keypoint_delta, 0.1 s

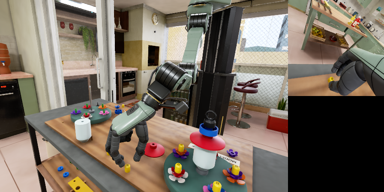R -37 283 357, 0 100 0, -97 0 -25, 26, tips 19 33 149, 31 78 150, 8 79 150, -13 48 79. Base. Camera 345, 1 26 96, 100 -3 0

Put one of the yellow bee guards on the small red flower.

R499506502495499501505499499t500502500i500498500m500499500r500500500 B500500500
